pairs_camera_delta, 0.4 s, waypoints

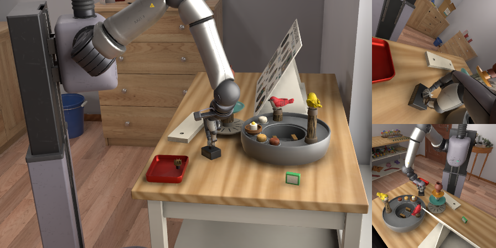R 75 49 1482, 4 92 38, -29 -36 89, 8, tips 13 25 104, 13 54 105, 5 37 53, -8 36 47. Base. Camera 672, -5 -92 -39

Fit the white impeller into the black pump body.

position x=+1 y=+16 z=+7 grip=-8 thumb thumb_x=+1 thumb_y=+13 thumb_z=-4 index index_x=+2 index_y=-13 index_z=-4 middle middle_x=+0 middle_y=+0 middle_z=+1 ring ring_x=+0 ring_y=+0 ring_z=+0 | base forward=+0 left=+0 turn_left=+0.0
